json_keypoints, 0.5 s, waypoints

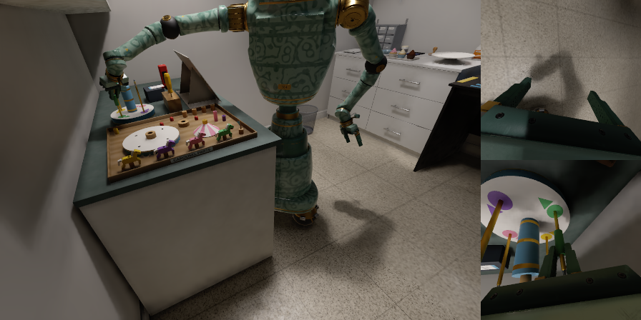R 396 -787 936, -16 -58 -80, 96 -26 0, 16. L -124 393 538, 8 46 -89, 84 45 31, 110. Base. Camera 1197 164 1233, -77 -31 -55, -33 94 -6
{"right": {"points": [414.8, -717.8, 1031.9, 378.2, -782.4, 935.9, 413.3, -792.0, 935.8]}, "left": {"points": [-134.1, 337.9, 644.6, -69.8, 421.8, 558.2, -179.0, 363.5, 518.3]}, "base": [0.0, 0.0, 0.000]}

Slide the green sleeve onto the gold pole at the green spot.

{"right": {"points": [414.4, -718.6, 976.6, 380.4, -783.1, 879.9, 411.1, -791.3, 879.8]}, "left": {"points": [-134.7, 338.6, 645.3, -70.0, 422.1, 558.9, -179.4, 364.3, 518.9]}, "base": [0.3, 0.2, 0.000]}
